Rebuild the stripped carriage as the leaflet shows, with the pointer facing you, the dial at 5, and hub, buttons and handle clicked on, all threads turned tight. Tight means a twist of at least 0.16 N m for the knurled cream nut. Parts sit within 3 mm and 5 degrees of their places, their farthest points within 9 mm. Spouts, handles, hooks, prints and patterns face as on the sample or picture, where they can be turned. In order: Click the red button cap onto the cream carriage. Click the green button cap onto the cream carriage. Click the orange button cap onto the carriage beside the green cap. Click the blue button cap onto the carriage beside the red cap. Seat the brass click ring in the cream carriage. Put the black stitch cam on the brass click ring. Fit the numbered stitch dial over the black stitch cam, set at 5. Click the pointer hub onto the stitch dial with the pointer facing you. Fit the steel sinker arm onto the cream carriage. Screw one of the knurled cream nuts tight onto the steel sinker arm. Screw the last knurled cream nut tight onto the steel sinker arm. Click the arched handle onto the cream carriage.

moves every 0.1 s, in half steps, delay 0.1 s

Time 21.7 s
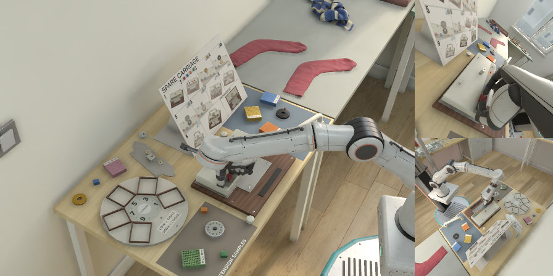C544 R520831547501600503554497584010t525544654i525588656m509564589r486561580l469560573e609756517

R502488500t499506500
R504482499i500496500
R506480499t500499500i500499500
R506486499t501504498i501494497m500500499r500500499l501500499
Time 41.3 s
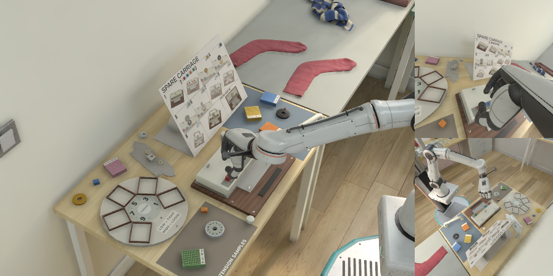C544 R515812538477597506485490598014t524542655i524592657m509562605r486557593l469556585e639731514

R459544443488530484500
R462552445490530483500
R467558450493526483500
R472556458495520482500
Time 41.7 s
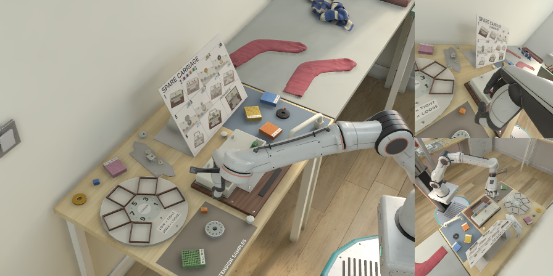C544 R507823526490599504508497600014t524542655i524592657m509562605r486557593l469556585e617748508

R475552467496516486500
R480542475497510490500
R487530482497506492500
R495514491499502494500
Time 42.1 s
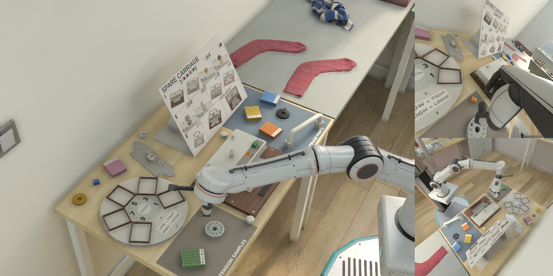C544 R503833519499600503517497599014t524542655i524592657m509562605r486557593l469556585e604764504

R498506498500500498500
R500500502
hold
hold
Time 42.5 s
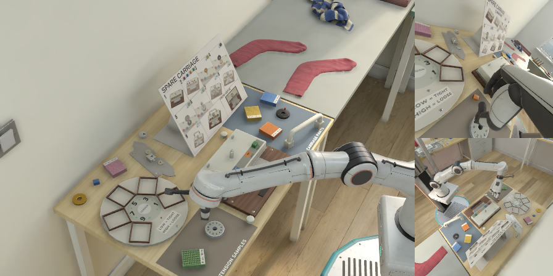C544 R502833519500600503517497599014t524542655i524592657m509562605r486557593l469556585e603767504

hold
hold
hold
R503496504
hold
R502498502
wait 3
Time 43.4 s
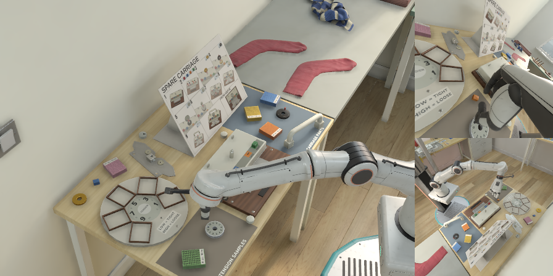C544 R502833519500600503517497599014t524542655i524592657m509562605r486557593l469556585e603766504

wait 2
R496502513
R491510522
R493528521498502500500
R497540510
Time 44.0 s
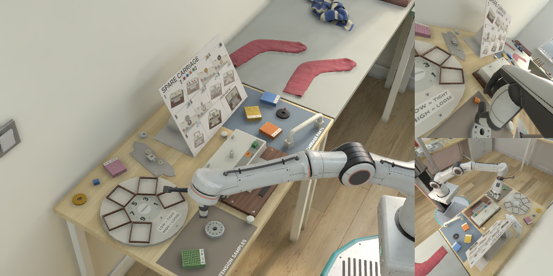C544 R501836522501600502517498598014t524542655i524592657m509562605r486557593l469556585e602769505

R499542506
R500538502
R502528502
R502518502
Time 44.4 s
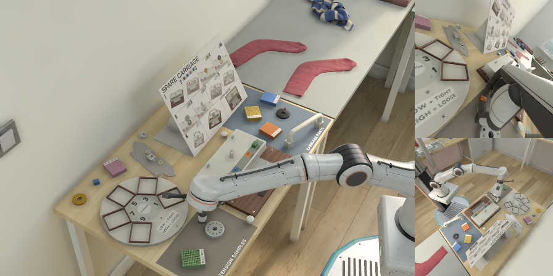C544 R500845523501600502518498598013t524542655i524592657m509562605r486557593l469556585e601770505

hold
R502504500
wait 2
R502502502
Rt500502500i500497501
R502500502t500504500i500495501
hold
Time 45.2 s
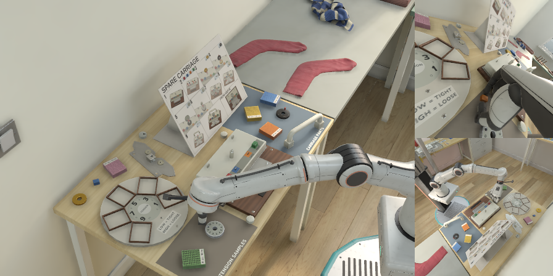C544 R500845523500600502518498598012t524543655i525590656m509562605r486557593l469556585e601770505

Rt500504500i501495500
Ri501495500
Rt500502500i501495500
Rt500503500i500495500
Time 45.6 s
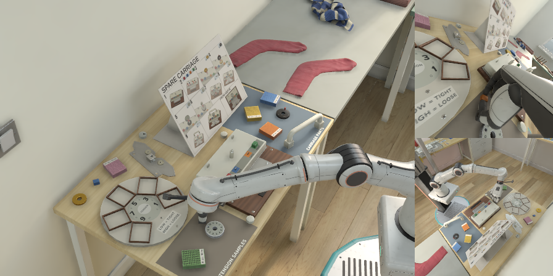C544 R500845523500600502518498598004t524547655i526584656m509562605r486557593l469556585e601770505

Rt500504500i500496500
Rt500500499i500499500l501500499
Rt500502498i500498498m500500497r500501498l501500497
Rt501504497i501495497m500500495r500500496l501500496
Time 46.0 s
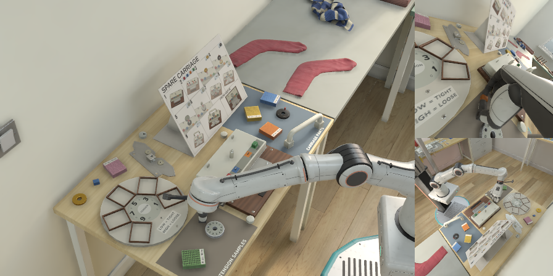C544 R500845523500600502518498598003t524548655i526582657m509562605r486557593l470556585e601770505

Rr500500496
Rt501505498m500500495r500500496l501501496
Rm500500496r500500496
Ri501495499m500500496r500500496l501501497
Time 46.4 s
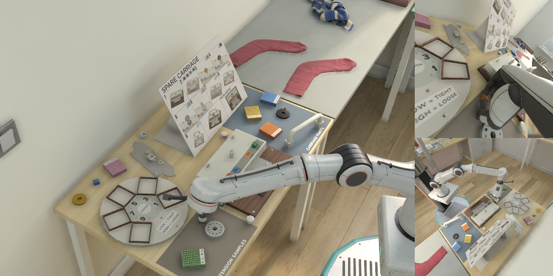C544 R500846523500600502518498598001t525549654i526581656m509562599r486557588l470557579e601770505

Rm500500496r500501496l500501497
Rm500500496r499501496l500501497
R502498500t500506499i500495498m500500496r499501496l500501497
R504484501m500501496r499501497l500501497
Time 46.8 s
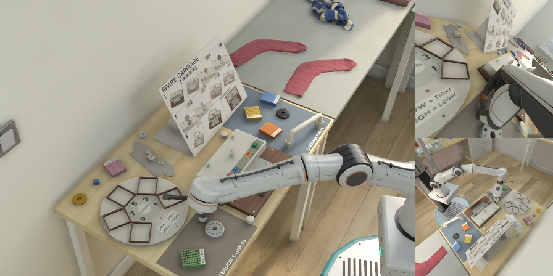C544 R500845523500600502518498598001t525549654i526581656m509562594r486557584l470558576e601770505

R507468505500498502500
R510448515501492506500t500505498m500502498r500502498l500501498
R517438522501484508500
R524426529501478510500
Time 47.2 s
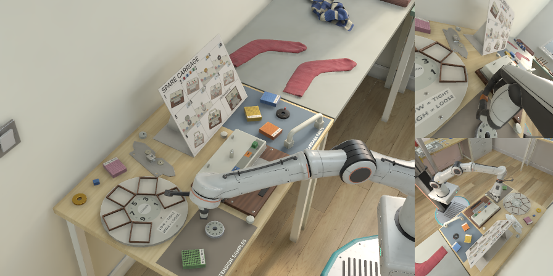C544 R501838524498600503513498599002t525549655i526581657m509564590r486559580l469559573e607760507

R527418534502472512500i501494497m500500499r499502499
R529418536504468514500
R530426538506468513500
R532436542508468513500
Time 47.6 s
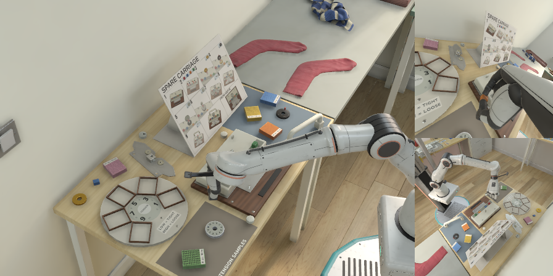C544 R507822531488599503491496600002t524549655i526581656m509564589r485561579l469560572e626739512

R537446549508466513500
R542458553509466509500
R545466558511466505500
R545480560510466501500
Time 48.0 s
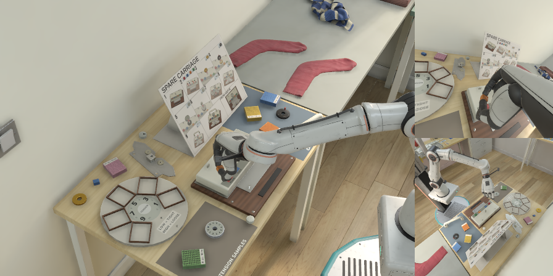C544 R514811542480598505466488593002t524549655i526581656m509564589r485561579l469560572e646728517

R545490562510466499500
R546500564510466499500
R546508564508466497500
R544520564505466491500
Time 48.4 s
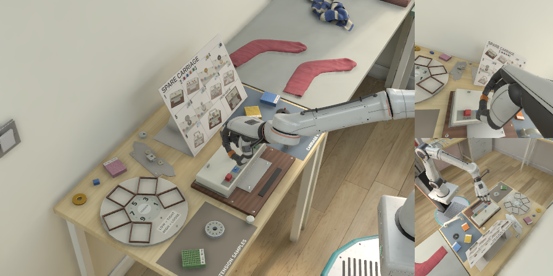C544 R524810555480598506442483580002t524549655i526581656m509564589r485561579l469560572e660723521

R539528563504468487500
R537542559502470484500
R534552554500472484500
R529552544498476486500
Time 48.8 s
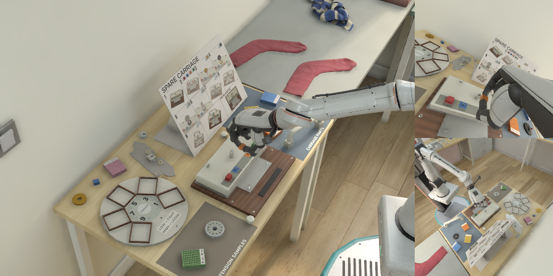C544 R533818568489599504423489563002t524549655i526581656m509564589r485561579l469560572e662723524

R524544537498482488500
R516532526499490492500
R512522516499494494500
R507510507
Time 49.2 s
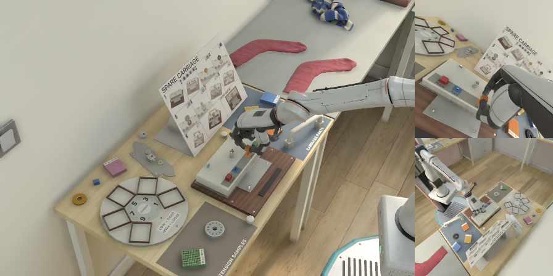C544 R537828575497600502416497554002t524549655i526581656m509564589r485561579l469560572e659724527

hold
R502498500
hold
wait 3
R502500498
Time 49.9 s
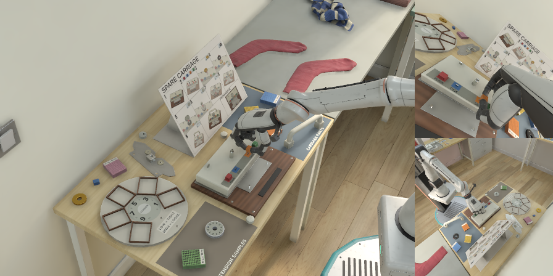C544 R538828576498600502415497553002t524549655i526581656m509564589r485561579l469560572e659724527

hold
hold
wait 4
R500500500498506500500
R500506500498514500500
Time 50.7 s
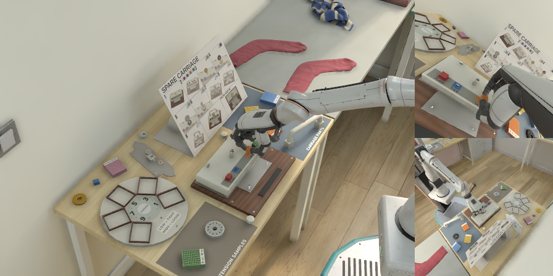C544 R538829576498600502416497554002t524549655i526581656m509564589r485561579l469560572e658724527

R500512500500516500500
R502514500502514500500
R502512500
R502510500500504500500
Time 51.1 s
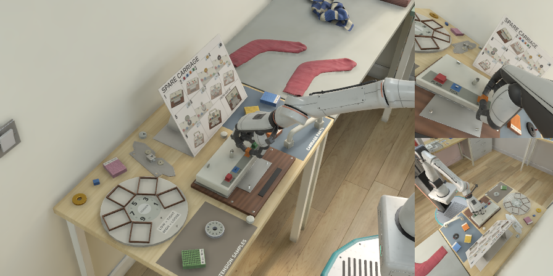C544 R538831576498600501421498562002t524549655i526581656m509564589r485561579l469560572e657724527

R502508502
R502506500
R502504500
hold
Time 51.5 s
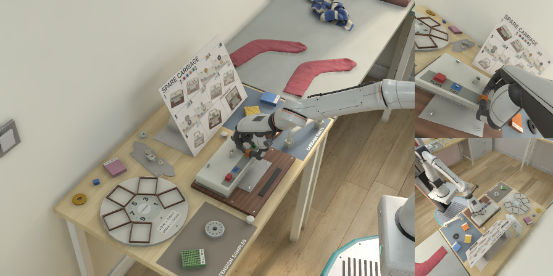C544 R538833576498600501422498563002t524549654i526581656m509564589r485561579l469560572e656725527

hold
R502502500
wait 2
R502498500t500503499i501497499
Rt501500500i500499500
Rt500499500i500501500
Rt500498500i500502500
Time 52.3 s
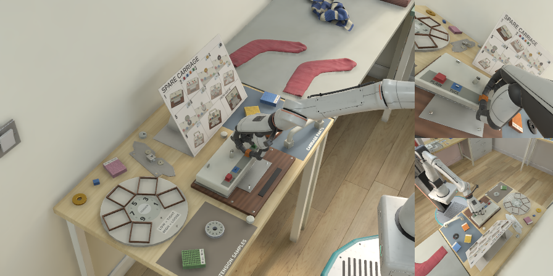C544 R538833576498600501422498563003t524548655i526581656m509564589r485561579l469560572e656725527

Rt500498500i500502500
Rt500497500i500503500
Rt500497500i499503500
R502496502t500499500i499504500m500499503r500499502l500499502
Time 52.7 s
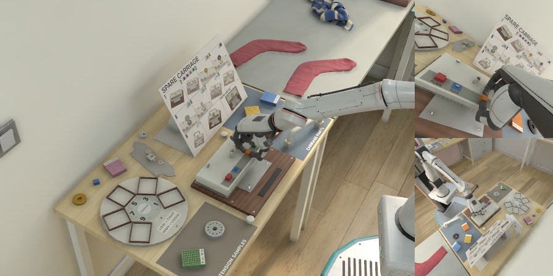C544 R538833576498600501422498563008t524545655i526585656m509564589r485561579l469560572e656725527

R502490502
R502484500t500505500i500497500m500498516r500497514l501496512
R502478500t500507500
R502476500i501495500
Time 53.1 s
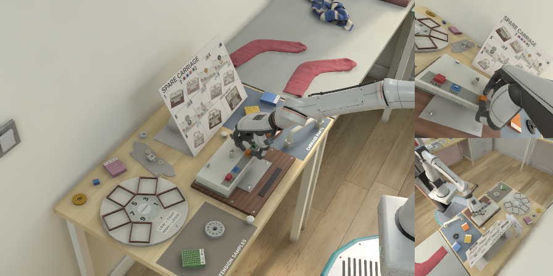C544 R538831576498600501422498563005t524547655i525586657m509561599r486557588l469556580e657724527

R505480503i501495500l501500502
R507488503t500502500i501495500
R507496503t500502500i500495500
Rt500503500i500495500
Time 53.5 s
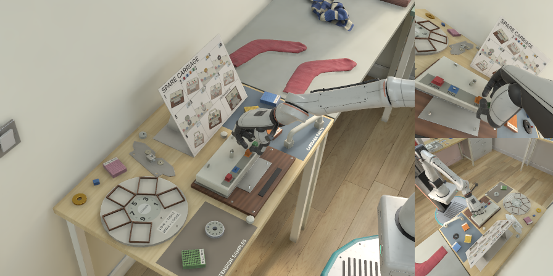C544 R539827576498600501422498563000t524552655i526579657m509561605r486557594l470555585e659724526

Rt500504500i500495500
Rt500504500
Rt500504500
Rt500500499
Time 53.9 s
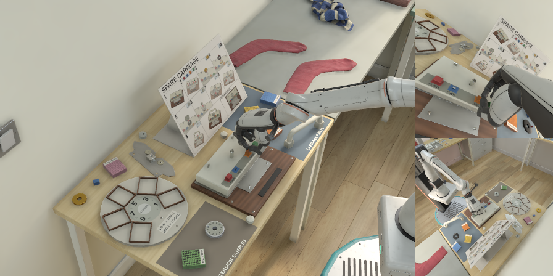C544 R539827576498600501422498563000t524557655i526575657m509561605r486557594l470555585e659724526

R502506500t500503498i501495498m500500499r500500499l500500499
R502514500t500502498i501496498m500500496r500500496l501500496
R500520500t501507497i502492496m500500495
R502522500t500503499i500497499m500500495r500500496l501501496
R504528499t500504499i500497499m500500495r500500496l501501496
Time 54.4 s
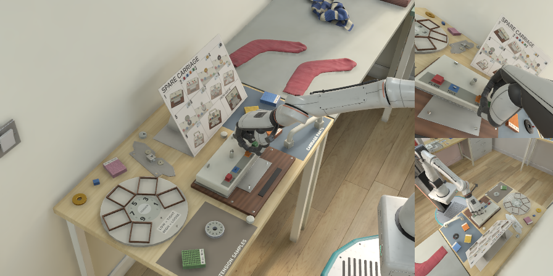C544 R538829576498600501422497563000t524557653i528573655m509561601r486557590l470556581e658724527

R504534499t501509497i501492497m500500496r500501496
Rt502514494i502488494m500500496r500501496l500501497
Rm500500496r500501496l500501497
Rm500500496r500501496l500501497
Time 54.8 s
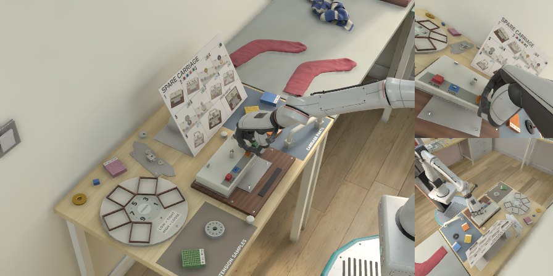C544 R539830576497600501422497563000t524557652i530571654m509562595r486558585l470557577e658724527

Rm500501496r500501496l500501497
R502528500t502513496r500501498
R502518500t502507498i498496498m500500502r500500502l501500501
R502504500t501495502i496508502m500500509r500497505l501499505
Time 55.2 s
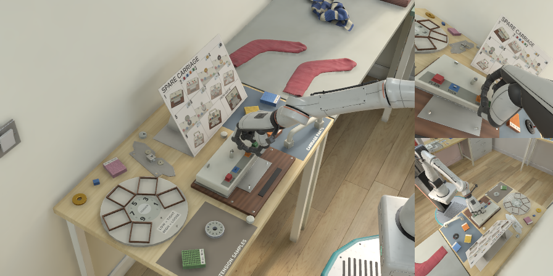C544 R539830576497600501422497563000t524557652i531571653m509562591r486559581l469558573e658724527

R502492500t500486503i495518503m499499513r500499508l501498509
R502478500t500485503i497518503m499499510r500499506
R500468500t500488502i497515502m500500503r500499504l500499506
R502468500t500496500i498505500m500501502r500500503
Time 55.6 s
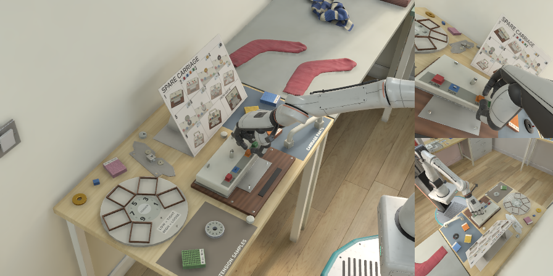C544 R539828576498600501422498563007t524546654i526587656m509561603r486557589l470556582e658724527

R502468500r500500503
R502462500i500499500
R502464500m500500501r500500502
R502472500
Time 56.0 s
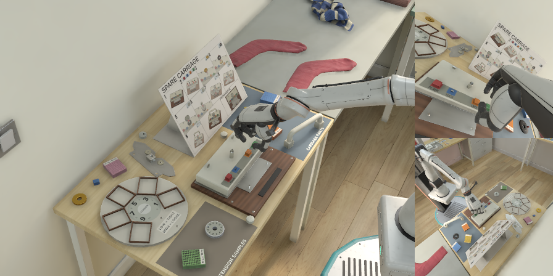C544 R539820576498600502422497563014t524542654i524592656m509562605r486556593l470556585e661723525

R500484500i500499500
hold
hold
hold
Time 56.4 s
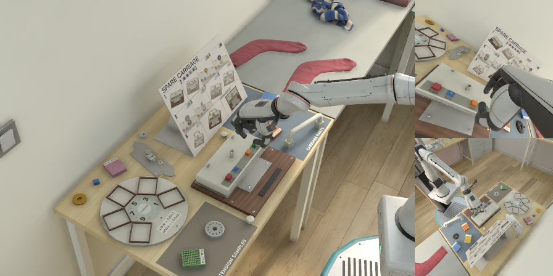C544 R539817576498600501422498563013t524542654i525592657m509562605r486557594l470556585e662723525

hold
B503503500
B508510500
B515517500
B520524500
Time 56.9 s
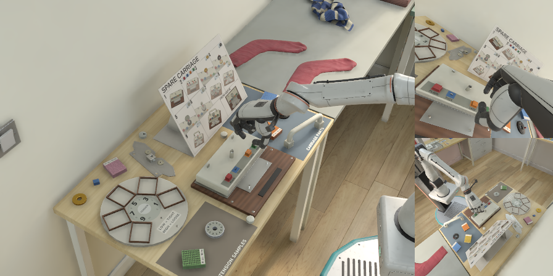C544 R536817574498600501422498563013t524542654i525592657m509562605r486557594l470556585e658723522

B525529500
B530535500
B535540500
B538544499
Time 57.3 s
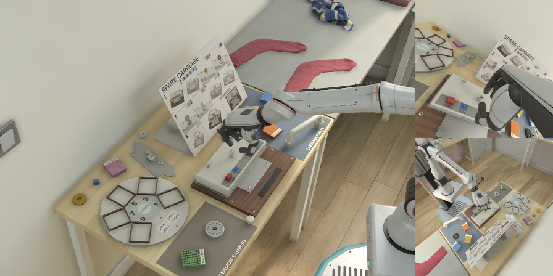C544 R524817565498600501422498563013t524542654i525592657m509562605r486557594l470556585e647723514

B541548499
B543550500
B545552500
B545552500
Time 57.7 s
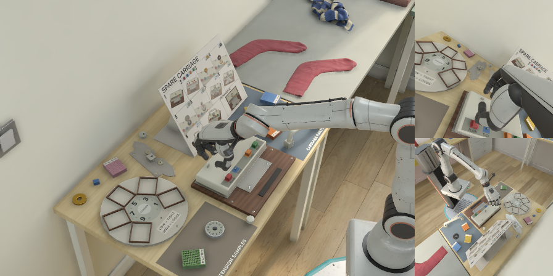C544 R500817546498600501423498563013t524542654i525592657m509562605r486557594l470556585e620723492

B545552500
R502498500 B543551500
B542549499
B540547499
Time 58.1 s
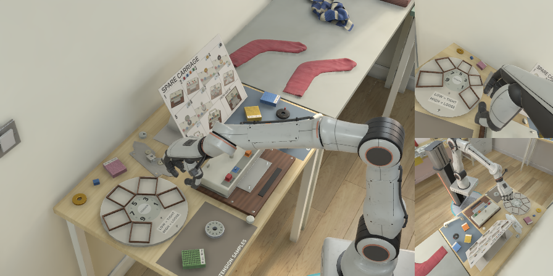C544 R477817527498600501423498563013t524542654i525592657m509562605r486557594l470556585e597723474

B537542500
B533538500
B528533500
B523527500
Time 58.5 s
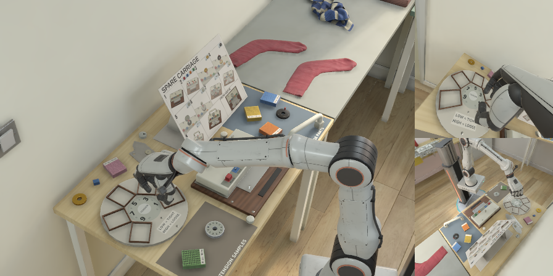C544 R458818513498600502423498563013t524542654i525592657m509562605r486557594l470556585e580723460

B518520500
B512514500
B506507500
hold
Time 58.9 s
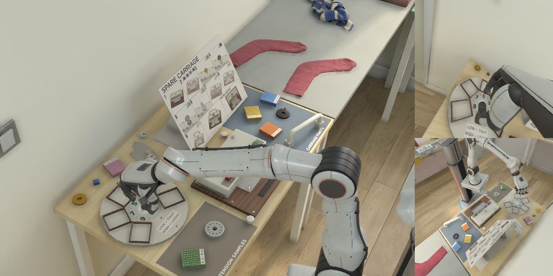C544 R450818506499600502423498563013t524542654i525592657m509562605r486557594l470556585e573723455

hold
hold
R500498500500498500500
hold
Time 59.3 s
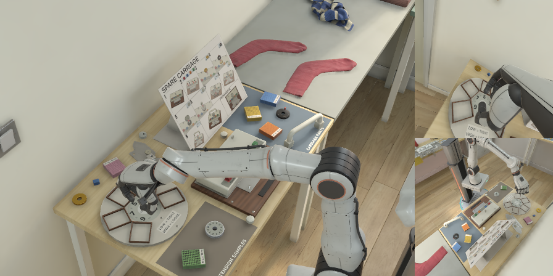C544 R450817506498600501423498563013t524542654i525592657m509562605r486557594l470556585e573723455

R502498500
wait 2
R500498502
R492498511503504506500
R479498523503506510500
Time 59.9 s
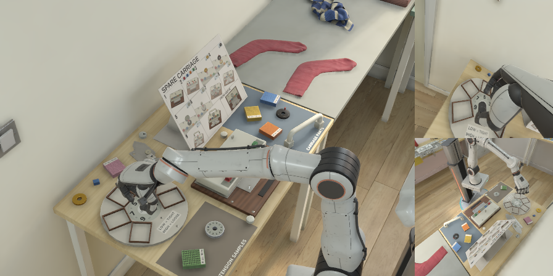C544 R450817507498600502422497563013t524542654i525592657m509562605r486557594l470556585e573723455

R467500537504512516500
R457500549507518517500
R446500558507524517500
R437500568504530516500
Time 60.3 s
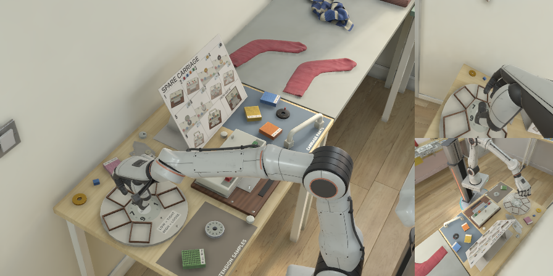C544 R441817516488599506430487570013t524542654i525592657m509562605r486557594l470556585e565725458

R431500571502536512500
R430500573499538506500
R429508571496538501500
R433520568495536497500
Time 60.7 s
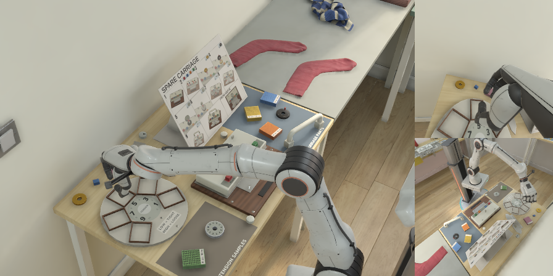C544 R426818531484598508451485586013t524542654i525592657m509562605r486557594l470556585e547734465

R442534559495530493500
R451542550494526489500
R459544540494520489500
R466544533495516491500
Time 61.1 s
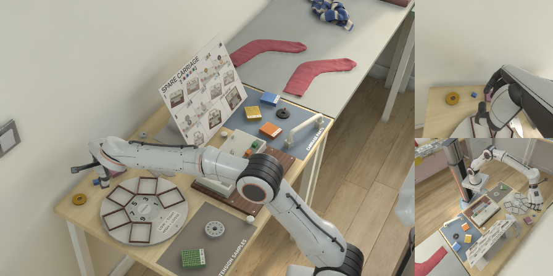C544 R414826543493600505470493595013t524542654i525592657m509562605r486557594l470556585e527753473

R473536526497512492500
R482526517497506494500
R491512509
hold
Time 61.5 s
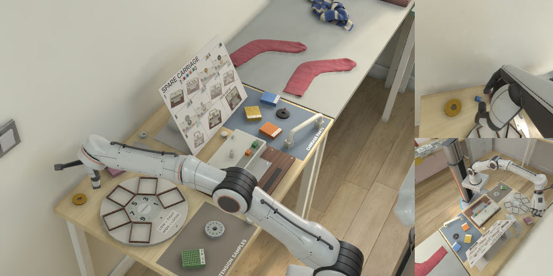C544 R409833548499600502477498597013t524542654i525592657m509562605r486557594l470556585e518766477

R500496500
hold
hold
hold
hold
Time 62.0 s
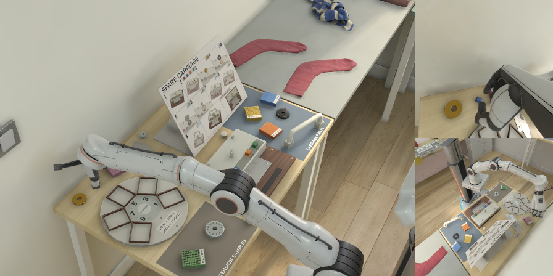C544 R409833548499600502477497597013t524542654i525592657m509562605r486557594l470556585e518766477

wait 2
R503504510500494500500
R503512520500488500500
R505528520500482500500
R503542510500478500500
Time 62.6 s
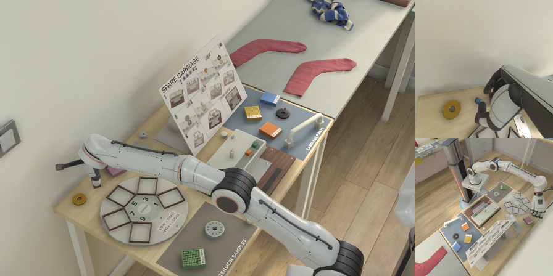C544 R409836551499600502471498596013t524542654i525592657m509562605r486557594l470556585e519765479

R503542504500486500500
R502538500
R502528498
R502516500
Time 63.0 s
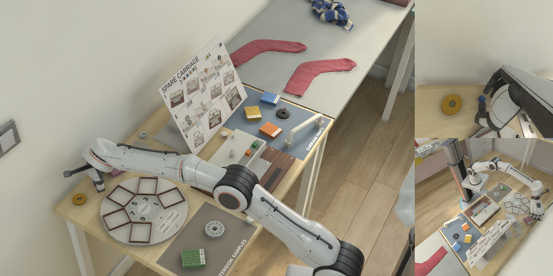C544 R409845552500600502463498593013t524542654i525592657m509562605r486557594l470556585e520765480

R502504500
hold
hold
Rt500504500i500496500
hold
